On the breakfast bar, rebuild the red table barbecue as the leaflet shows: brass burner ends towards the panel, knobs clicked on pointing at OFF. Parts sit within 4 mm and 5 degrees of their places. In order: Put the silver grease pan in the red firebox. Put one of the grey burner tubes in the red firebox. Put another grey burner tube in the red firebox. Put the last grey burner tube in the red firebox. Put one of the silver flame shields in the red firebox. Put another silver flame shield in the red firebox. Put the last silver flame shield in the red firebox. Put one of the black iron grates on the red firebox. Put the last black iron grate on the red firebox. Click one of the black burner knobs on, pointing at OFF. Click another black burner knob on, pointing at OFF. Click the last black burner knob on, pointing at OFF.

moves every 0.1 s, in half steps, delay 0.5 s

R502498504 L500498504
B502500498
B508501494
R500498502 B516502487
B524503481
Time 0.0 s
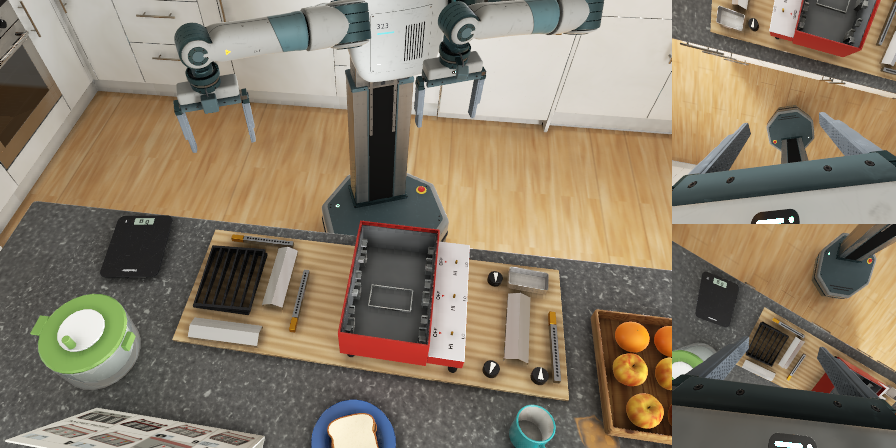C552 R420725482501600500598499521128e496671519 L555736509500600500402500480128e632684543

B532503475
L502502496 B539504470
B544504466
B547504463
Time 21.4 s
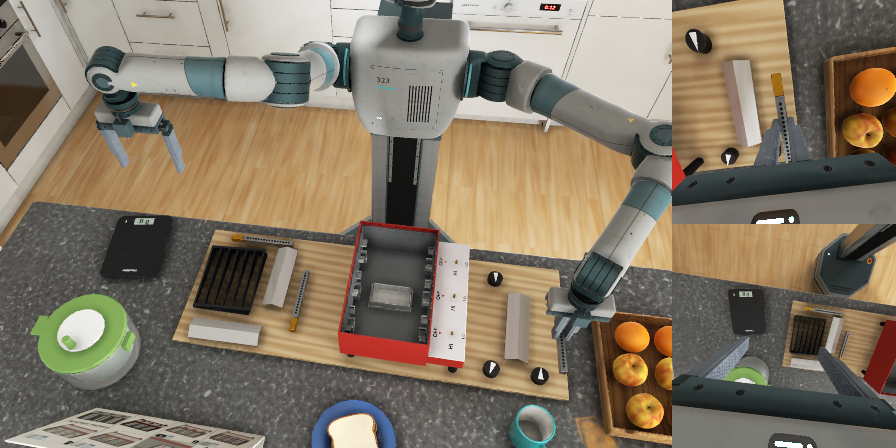C552 R381725465501600500599499483128e464671472 L616800391500600500599500483015e664717461

L383448570502560499500
L374472575502560499500
L370488579500560500500e453480470
L370496579500560500500e447482466
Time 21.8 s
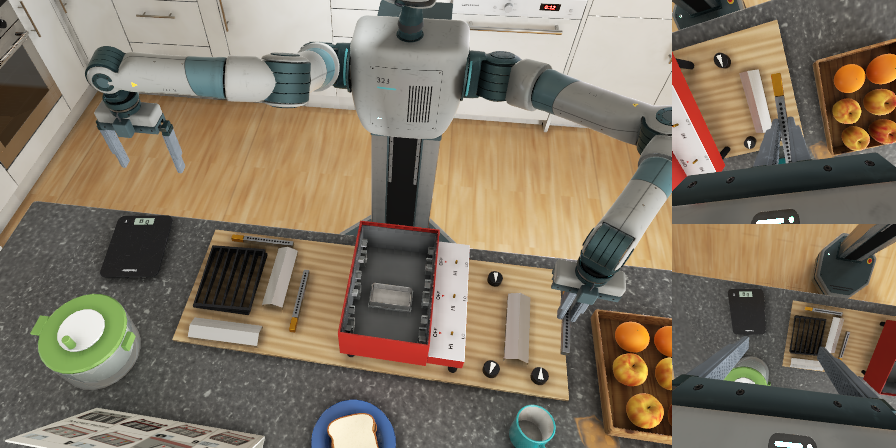C552 R381725465501600500599499483128e464671472 L613778393500600500595500469015e664708463

L368496580501560502500e438482462
L368496580501560502500e433484460
L368498580501560502500e422484456
L368498580501560502500
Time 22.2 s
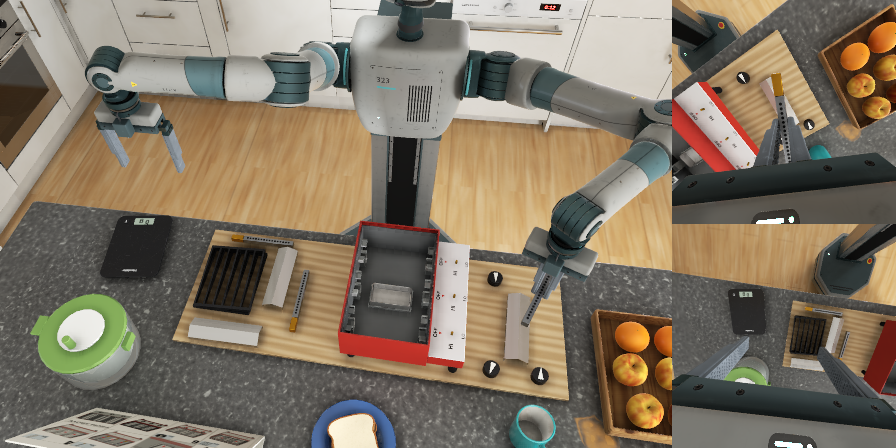C552 R381725466501600500599499483128e464671472 L597768403501600500581500441015e659702460

L370498579501560502500
L370498579501560502500
L370498579501560502500
L370500579500558500500e385488459
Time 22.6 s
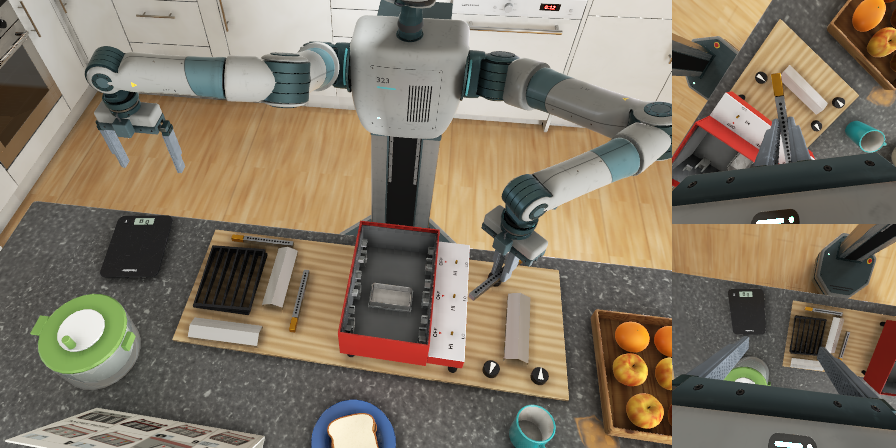C552 R381725465501600500599499483128e464671472 L576768414501600500558499419015e651699455

L370504579500558500500e380490462
L375512576500554500500e380496466
L386522571501550502500e386508470
L412534556501536502500
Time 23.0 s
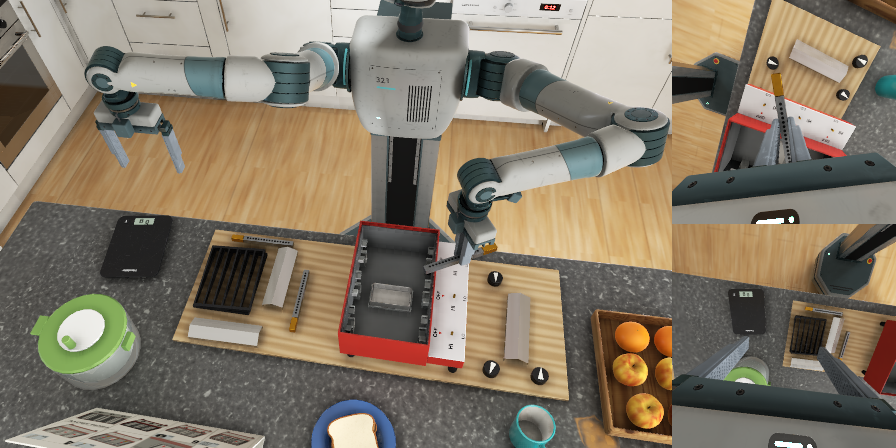C552 R381725465501600500599499483128e464671472 L556768426500600500529500404015e638697449

L439540539501522502500
L467534523
hold
L496508506500502500500
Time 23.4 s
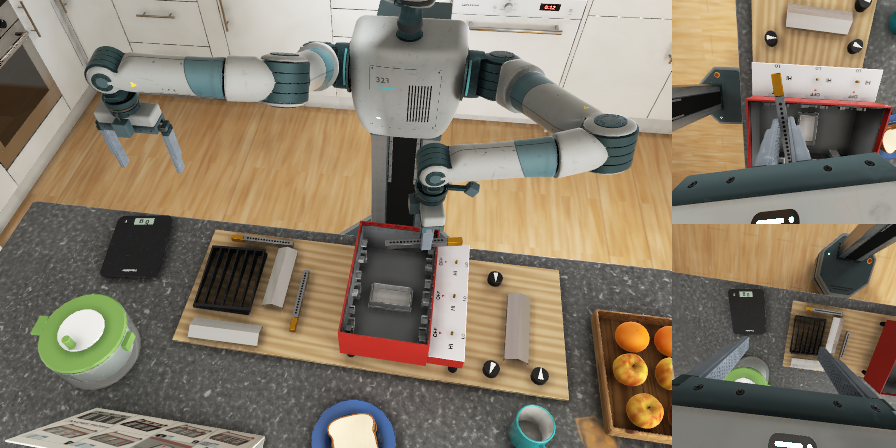C552 R381725465501600500599499483128e464671472 L536769438501600500498500400015e620695443

hold
hold
hold
hold
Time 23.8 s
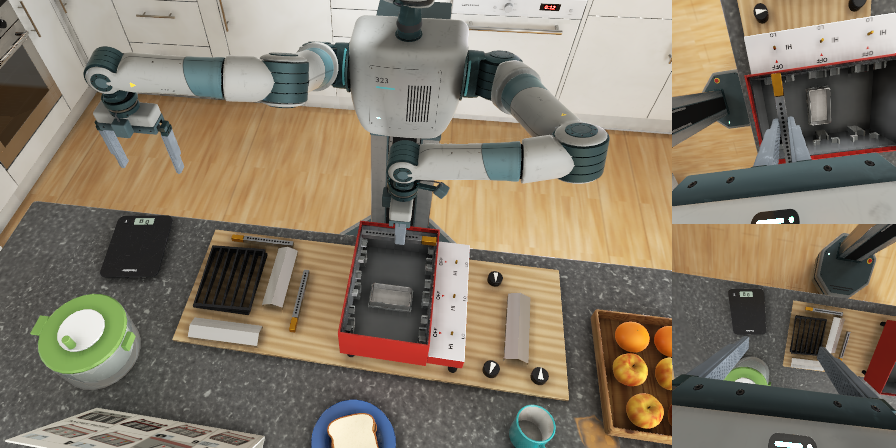C552 R380725465501600500599499483128e464671472 L524774445501600500483500402015e608697439

hold
L505498502
hold
L505498502
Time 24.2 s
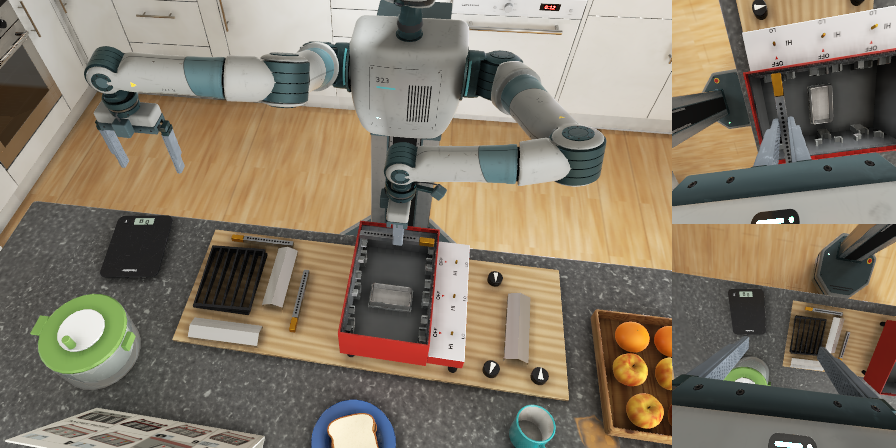C552 R381725466501600500599499483128e464671472 L523776445501600500482500402015e607698439

hold
hold
hold
hold
hold
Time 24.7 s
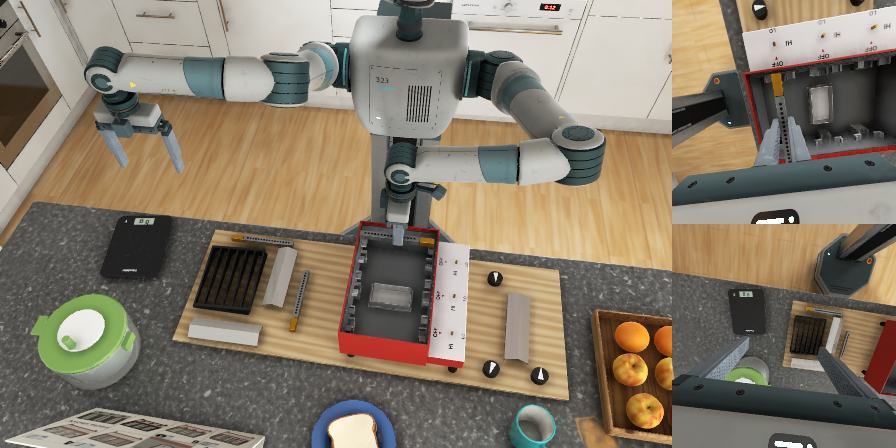C552 R381725466501600500599499483128e464671472 L523776445501600500482500402015e607698439

hold
L500506500503500501500
L499514498506500499500
L500528500513500498500
L501540502519500497500
L501548502522500495500
L501552502522500495500
L502554504521500496500
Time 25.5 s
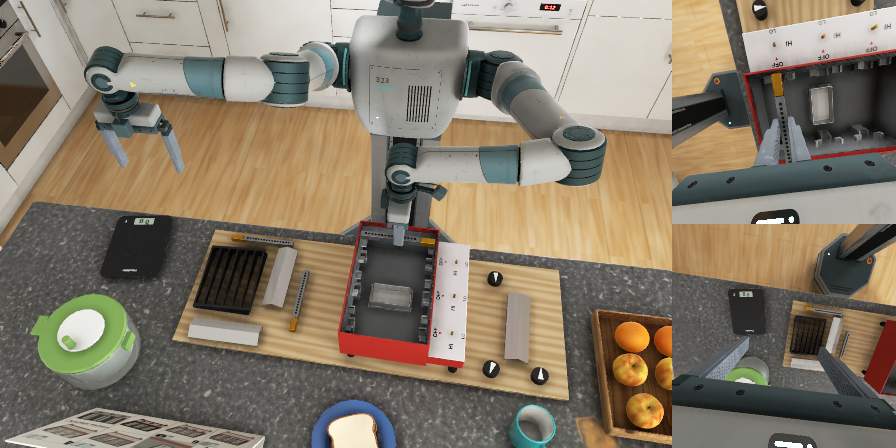C552 R381725466501600500599499483128e464671472 L524776445501600501482501402015e607698439

L502552504519500497500
L502548504
L502544504
L502534504
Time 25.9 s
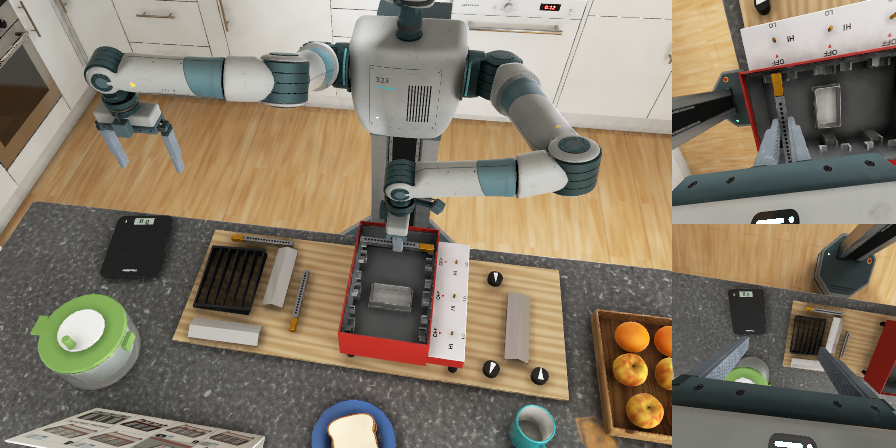C552 R381725465501600500599499483128e464671472 L523782445502599510482511402015e606704437

L501526502
L501516497
L499508494
L500506496490500503500
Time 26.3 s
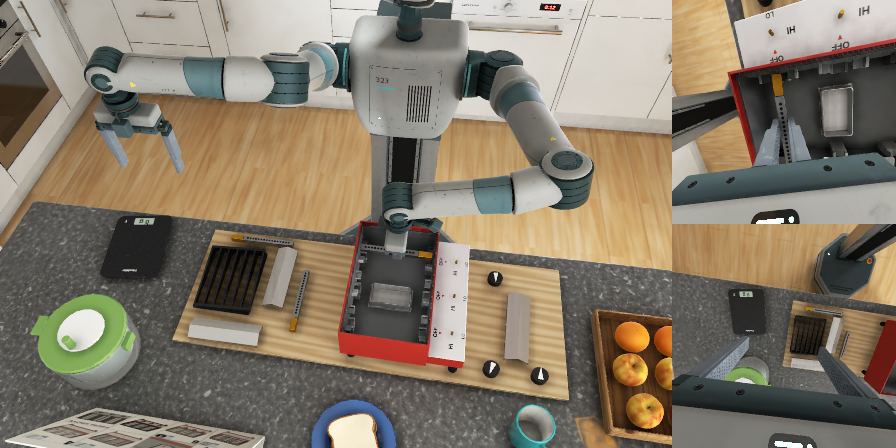C552 R381725465501600500599499483128e464671472 L523790445504598520482520404015e605712436

L501504497479500504500e504482503
L502506499470500506500
L503506501468500507500
L501506502474500506500
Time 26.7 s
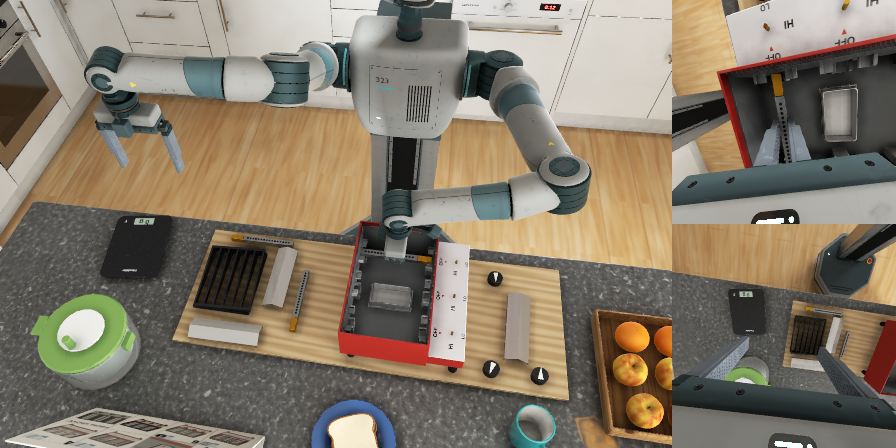C552 R381725466501600500599499483128e464671472 L523795445504598520482520404015e605715435

L502506504482500505500
hold
hold
hold
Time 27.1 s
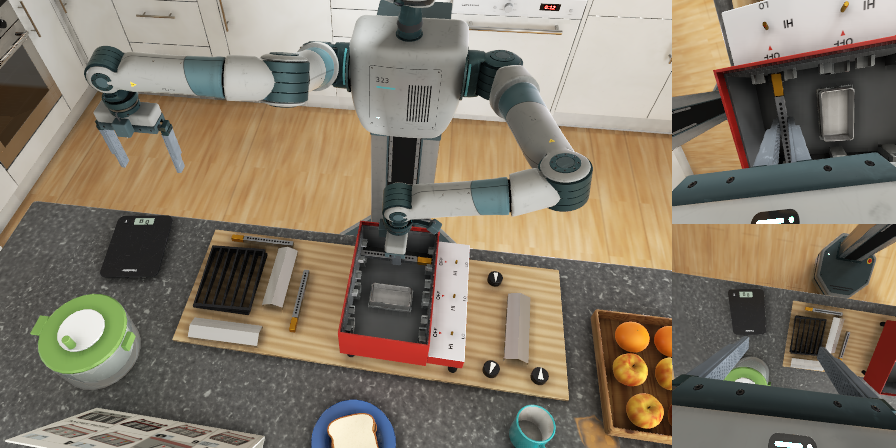C552 R381725466501600500599499483128e464671472 L523796444502599510482510402015e605713435

hold
hold
hold
R497480526510502506460 L502500504500500500517
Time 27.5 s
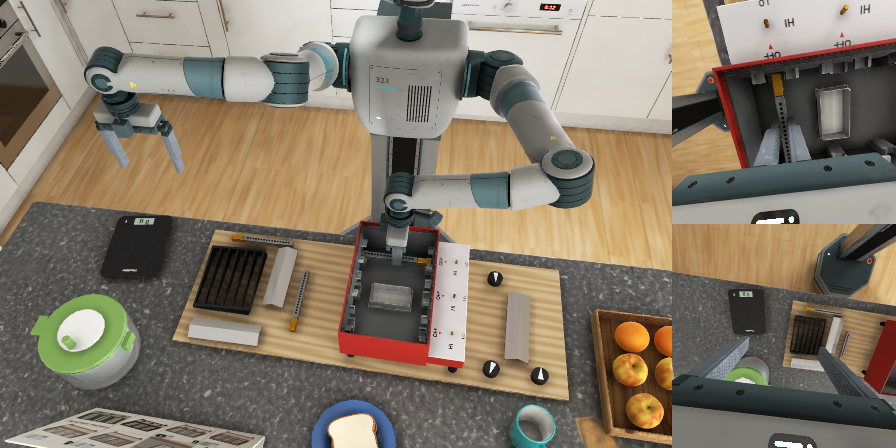C552 R381725465501600500599499483128e464671472 L523797444500600500482500402015e606711436

R493458553521506514460 L502496504
R491430585534510523460 L504474500
R496406607541514529460 L510448497
R506388618547516530460e538508492 L524420490
R517376623547520530476e539506494 L542404481
R532372621546522529500e540504495 L564400468
